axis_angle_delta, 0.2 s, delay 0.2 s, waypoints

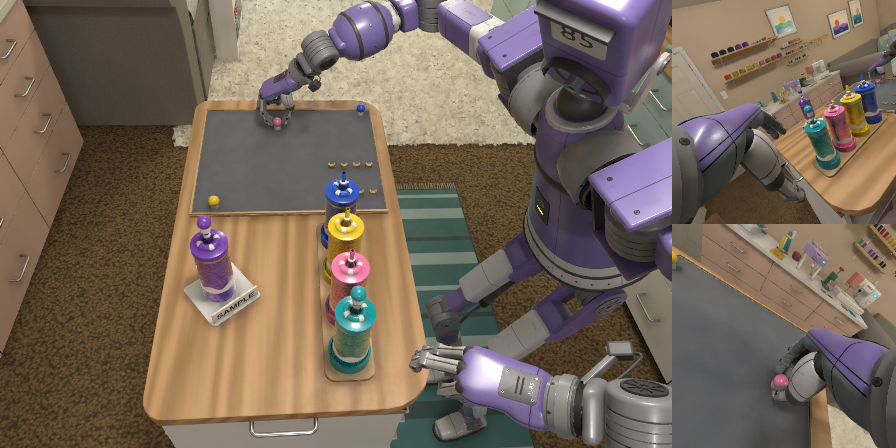R 494 -479 36, 0 -1 -100, 95 -31 0, 18, tips 15 29 125, 24 62 126, 7 63 126, -10 40 66. L 381 321 224, 21 -36 -91, -80 47 -37, 85, tips 15 4 124, 24 -97 125, 7 -97 125, -10 -40 66. Base. Camera 622 542 849, -18 -62 -76, -97 23 5

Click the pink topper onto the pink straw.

right position: 0.0 0.0 0.0; rotation: 0.47 0.14 0.87 0.6; gripper: 0.3; thumb: 0.0 -0.1 0.0; index: 0.0 -0.6 0.0; middle: 0.0 0.0 0.0; ring: 0.0 0.0 0.0
left position: 0.0 0.0 0.0; gripper: 8.6; thumb: 0.0 0.0 0.0; index: 0.0 0.0 0.0; middle: 0.0 0.0 0.0; ring: 0.0 0.0 0.0
base: 0.0 0.0 0.0
